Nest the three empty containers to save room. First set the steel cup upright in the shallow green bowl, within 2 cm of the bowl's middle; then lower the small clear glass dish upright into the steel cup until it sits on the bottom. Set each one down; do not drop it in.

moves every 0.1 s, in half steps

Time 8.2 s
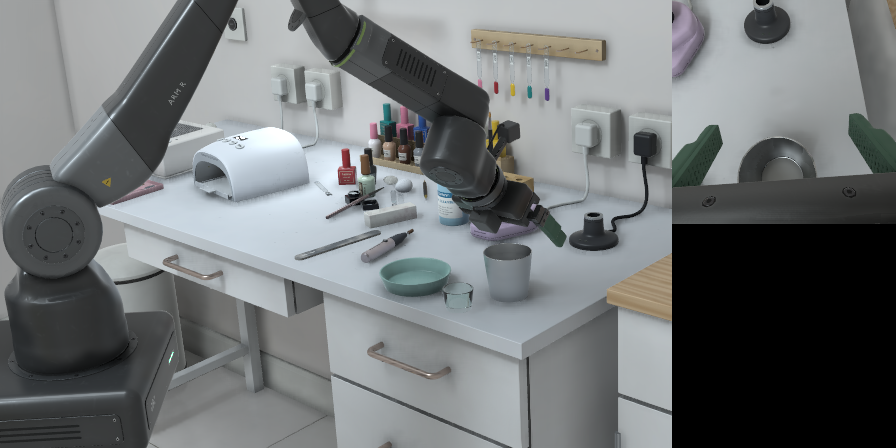C519 R558643644549571551572500431110e473526604

R484534495498504500490
R475550494498504502500
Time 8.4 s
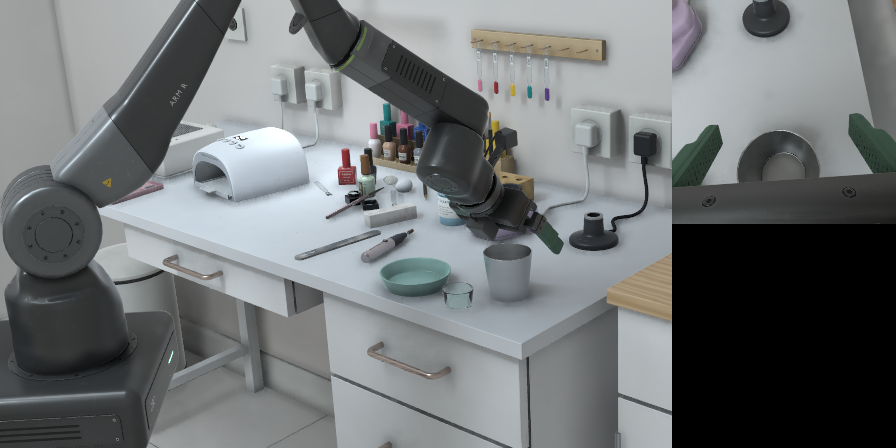C519 R556646643549571550571500430110e474527604

R473552492498504502500
R479546490
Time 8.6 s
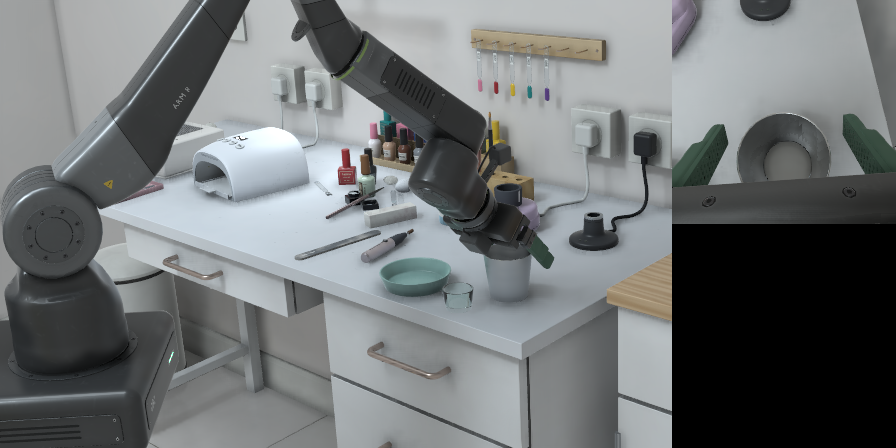C519 R554651643549572549571500429100e476529605

R485532491
R494516495
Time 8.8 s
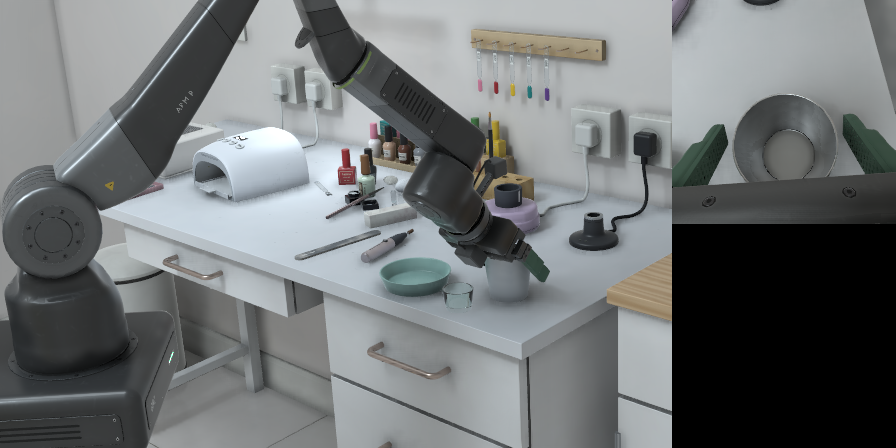C519 R552656642550572548570500428100e478531604

R496504496
hold
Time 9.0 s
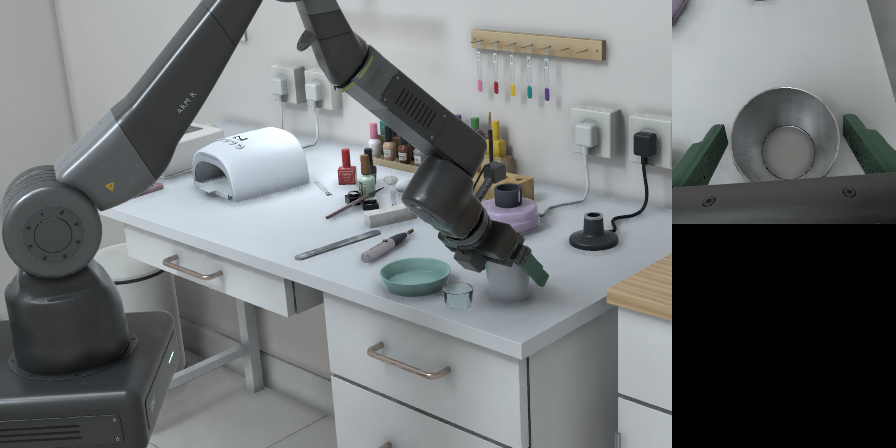C519 R552657641549572548570500428100e478532604

R498498498500500500460
R498498498500500500460
